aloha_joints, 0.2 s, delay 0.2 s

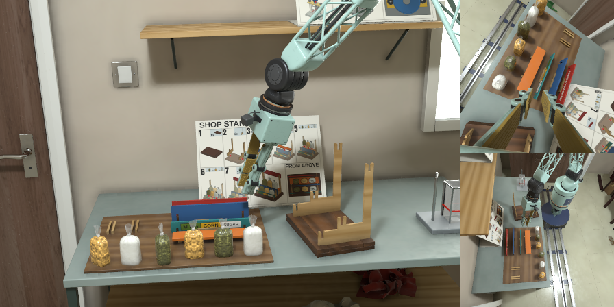R joints 67 26 109 11 25 -71, 370 -730 170, 21 -29 -93, -11 -96 27, 27. Torso joints 16. Base. Camera 1064 609 743, -41 -86 -31, -90 44 -3
[1.167, 0.453, 1.910, 0.184, 0.429, -1.238, 0.15, 0.016, 0.000, 0.000, 0.000]

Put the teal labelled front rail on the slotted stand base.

[1.184, 0.616, 1.703, 0.404, 0.564, -1.164, 0.15, 0.016, 0.000, 0.000, 0.000]
